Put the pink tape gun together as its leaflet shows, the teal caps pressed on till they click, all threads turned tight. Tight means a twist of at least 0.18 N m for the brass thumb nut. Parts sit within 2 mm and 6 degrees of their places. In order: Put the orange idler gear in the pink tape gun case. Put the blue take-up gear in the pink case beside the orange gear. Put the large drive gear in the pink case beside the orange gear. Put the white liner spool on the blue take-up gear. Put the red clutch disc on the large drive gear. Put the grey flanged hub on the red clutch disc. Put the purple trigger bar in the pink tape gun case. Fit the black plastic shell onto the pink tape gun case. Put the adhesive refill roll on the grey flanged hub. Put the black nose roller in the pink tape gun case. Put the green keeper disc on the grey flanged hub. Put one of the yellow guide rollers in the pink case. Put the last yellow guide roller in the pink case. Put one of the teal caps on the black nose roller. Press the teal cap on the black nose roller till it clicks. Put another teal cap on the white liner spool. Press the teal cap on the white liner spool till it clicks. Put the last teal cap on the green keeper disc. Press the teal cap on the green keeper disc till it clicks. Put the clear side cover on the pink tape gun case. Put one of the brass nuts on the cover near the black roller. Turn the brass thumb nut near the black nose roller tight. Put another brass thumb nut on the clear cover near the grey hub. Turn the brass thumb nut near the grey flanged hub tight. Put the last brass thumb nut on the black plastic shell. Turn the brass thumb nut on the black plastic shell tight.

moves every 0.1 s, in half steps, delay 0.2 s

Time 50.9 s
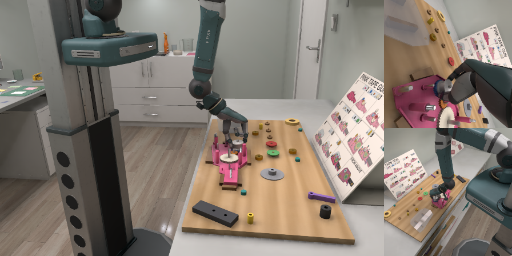C521 R535613500508596474598497518015t515526624i515567625m507544566e512474504

Ri500502500
Rm500500503
hold
R500494500
R500484500t500501500
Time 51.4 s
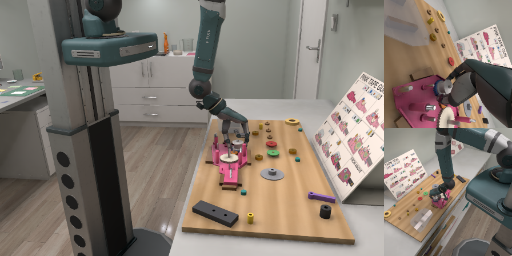C521 R535612500508596474598497518026t515519624i515574625m507544573e512474504

R500476500
R500472500
R507468501m500500501
R522464505504502500500
R542462509510506502500
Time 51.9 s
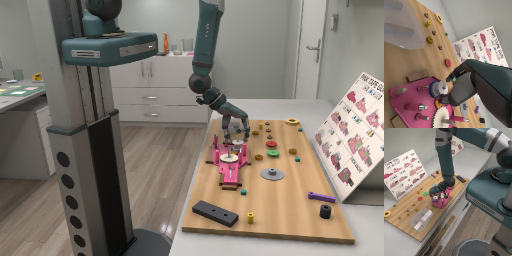C521 R535607501508596474598497518025t515519624i515574625m507544574e511469504

R564462514512510503500
R567472515514510502500
R553488513510508502500
R530500508507506501500
R513502505
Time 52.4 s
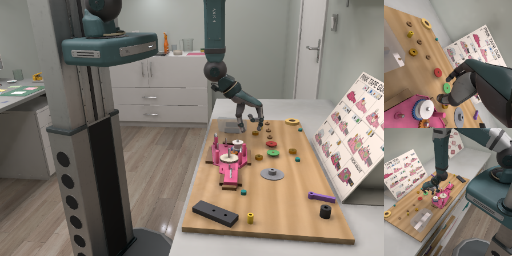C521 R548599504505598482599497511025t515519624i515574625m507544574e507460507

hold
hold
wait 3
Rt500496501i500505501m499500504
Rt500487502i503515502m499504522
Rt500477501i505521501m498526543
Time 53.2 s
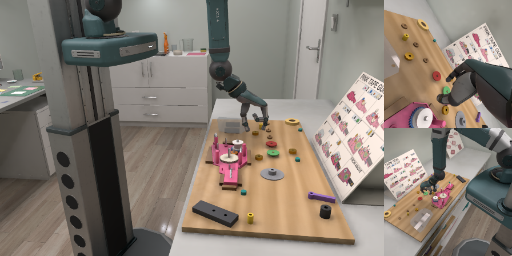C521 R551599505504599484600497509025t515519624i515575625m507544575e508460508

Rt500474498i506522499m499549544
Rt500480497i506515498m500557529
Ri504510497m502534509
Rm502521501
Ri501503499
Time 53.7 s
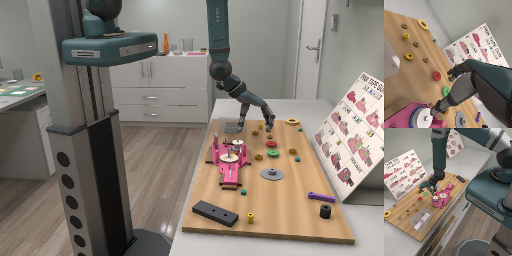C521 R551599505504599484600497509093t515490624i522602626m505594626e508460508

R503502501t500505501i501496500m501494500
R520508504504504503500t500516502i501490500
R539516508508506503500t500516501i500490500m500490499
R559524512511510504500t500513500m500489499
R568530517512512503500t500510500i500494499m500488500
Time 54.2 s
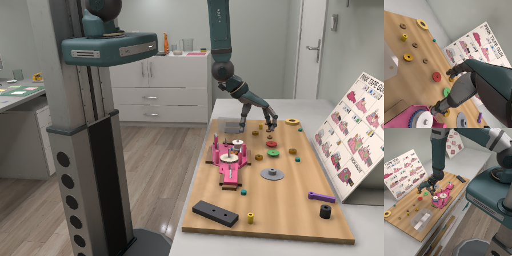C521 R554600505503599486600498508083t515497625i524594627m507596626e508461508

R555530514512510501500t500512500i500490500m500488500
R533528509507508501500t500506500i500489500m500490500
R515518504t500503500i500491500m500495500
Rt500502500i500496500m500496500
Rt500503500i500497500
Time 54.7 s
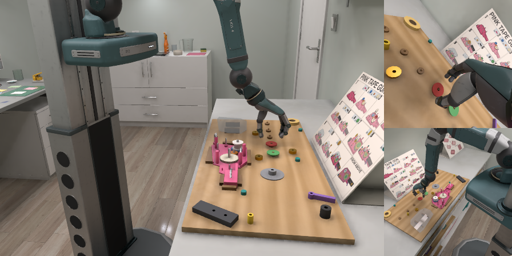C521 R567608509499600495600501499053t515513625i524582626m506580625e512470510

Rt500502500
R500502500t500502500
R502512499
R501522497
R499526498
R499524498
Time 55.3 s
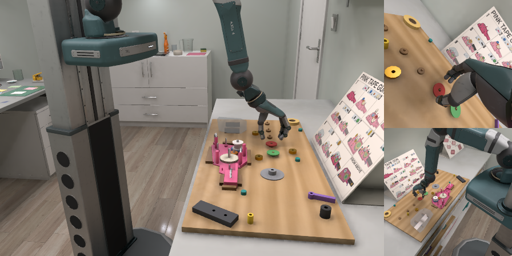C521 R567610509500600495600500499047t515516625i524578626m506578625e512472510

R500520500
R500516500
R500510500
hold
hold
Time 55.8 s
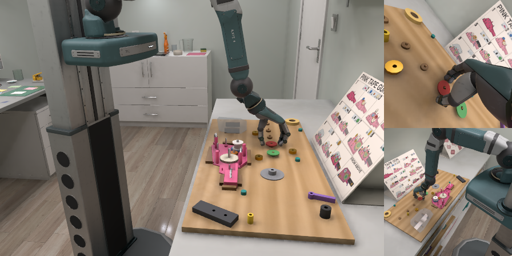C521 R567615509500600495600500499047t515516625i524578626m506578625e513478510

hold
Rt500505500i500494500m500495500
hold
Rt500505500i500494500m500495500
Rt500505500i500494500m500495500
Rt500505500i500494500m500495500
Rt500500499i500498500m500495500
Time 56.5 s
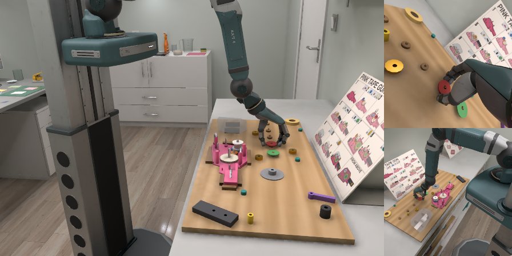C521 R567616509500600495600500499038t515520625i524572626m506573625e513478510

Rt500503499i500497499m500499500
Rt501508498i499495498m500499499
Rt501513498i499494499m500498499
Rt501512498m500497499
R500490500
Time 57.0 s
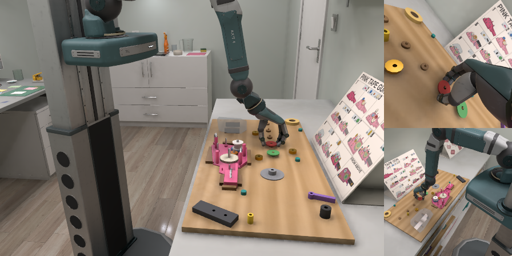C521 R567616509500600495600500499035t515520624i524570626m506570625e513478510

R499476498
R481464487500504500500t501510498i499493498
R450462470500508500500
R426464456500512500500
R414468446500514500500
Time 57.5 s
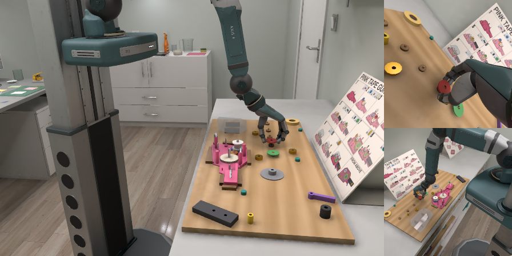C521 R566611508500600495600500498033t515522624i524570626m506570625e512474509

R408470442500516500500
R407472440500518500500
R407476440500520500500
R406482438501520502500
R420500447499518503500
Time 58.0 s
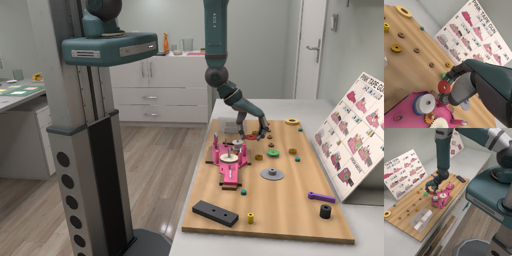C521 R544603494500600495599499485033t515522624i524570626m506570625e507462499

R445526464499512503500
R473534480500506500500
R491518491500504500500
R498504496
hold
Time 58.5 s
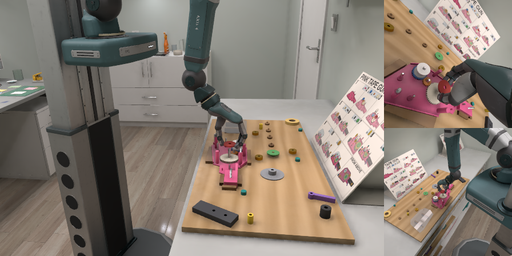C521 R527605484499600495596500472033t515522624i524570626m506570625e505464489

hold
R499502498
R498504496
R497508499
R498512501
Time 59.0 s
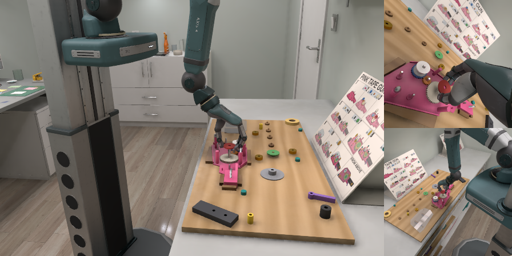C521 R526605483499600495596500471033t515522624i524570626m506570625e505464488

R500518500
R500520500m500496499
R500526500
R500528500
R500518500
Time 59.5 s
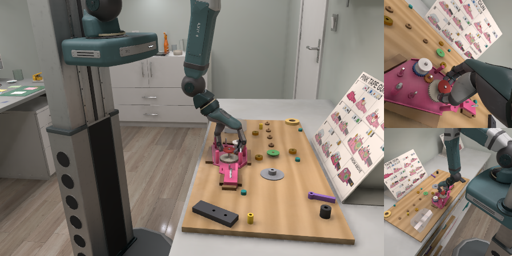C521 R526609483498600495596500471033t515522624i524570626m506570625e506468487

hold
hold
Rt501507499i500495499m500497499
Rt500502500i500498500m500499500
Rt500499500i500501500m500501500
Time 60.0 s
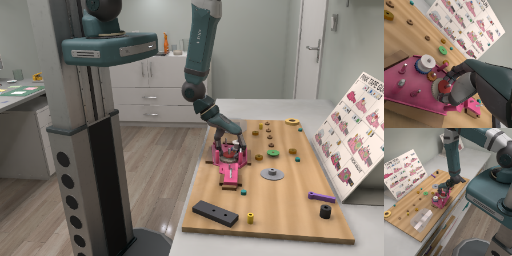C521 R526613483499600495596500471033t515522624i524570626m507570625e507472487

Rt500497500i500503500m500503500
Rt500497500i500504500m500504500
hold
Rt500499500i500503500m500503500
hold
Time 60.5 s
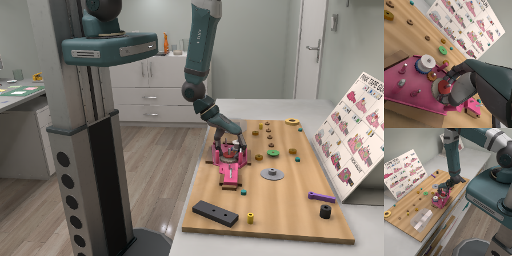C521 R526613483498600495596500471039t515519624i524573626m507572625e507472487

R499496498
R500480500
R504460498
R513436490500502500500
R526424476502506499500
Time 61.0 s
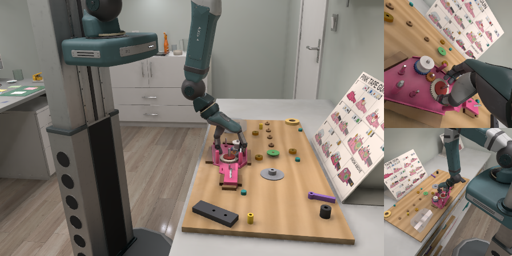C521 R526610483498600495596500471042t515518624i524576626m507575625e506470487

R550446456502510499500
R572480437504512498500
R581502428504514500500
R583510427504514498500
R579518429504512498500
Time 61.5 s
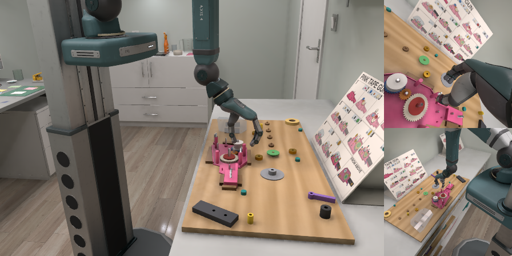C521 R538598473499600497593500464042t515518624i524576626m507575625e501458486

R571528435502510499500
R546540458501506497500
R520546482
R504532494
R499512498
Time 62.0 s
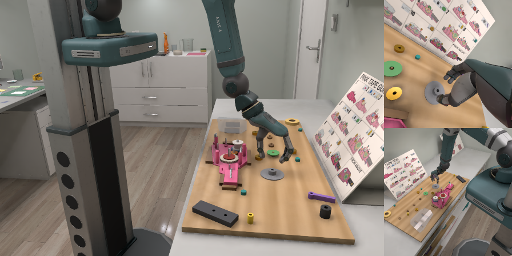C521 R556605458499600500590501456042t515518624i524576626m507575625e503468480

hold
hold
R498516501t501502500i500498500m500499500
R498530501t501506499i499496499m500497499
R500534500t501502500i500499500m500499500
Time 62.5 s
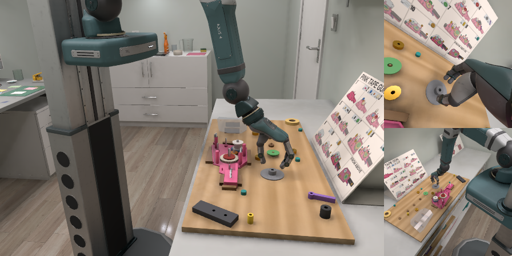C521 R556608458500600500590500456042t515518624i524576626m507575625e504472480

R500526500t500505500i500497500m500498500
R498514501t500502500i500497500m500496500
R500504500500502500500i500498500m500498500
Ri500498500m500497500
Rt500502500i500498500m500499500
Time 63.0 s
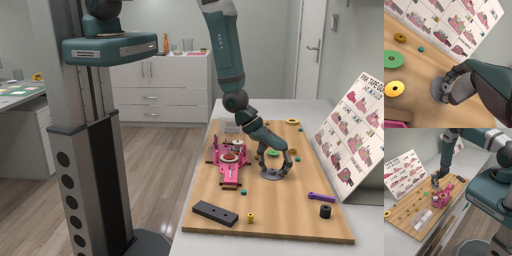C521 R556615458500600500590500456033t515524624i524571625m507571625e505478479

R500500500500500500500t500503500i500495500m500495500
Ri500495500m500495500
Rt500503500i500495500
Rt500503500i500495500m500495500
Ri500495500m500495500
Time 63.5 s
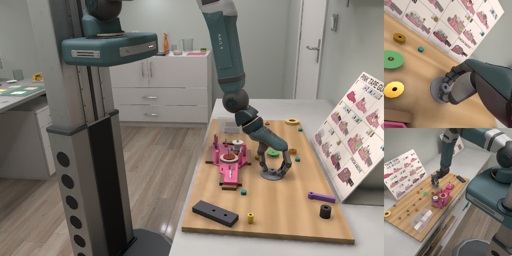C521 R556615458500600500589500455025t516526624i524566625m507566625e505478479

Rt499503500i500495500m500495500
Rt499503500i500494500m500495500
Rt499500500i500499500m500499500
Rt501505499i499498499m500498499
Rt502511497i499496498m499497498
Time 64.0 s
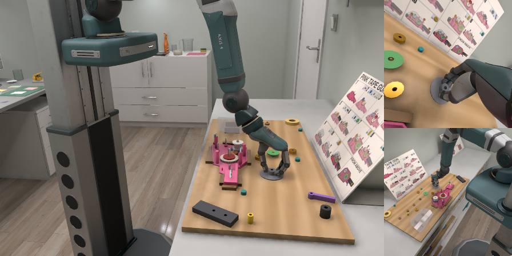C521 R556615458500600500589500455018t515528624i524560626m507561626e505478479

R499496498t502514496i499494497m499495497
R499478498i499494498
R496454502i499493498m500494498
R488430512
R474418524500498500500
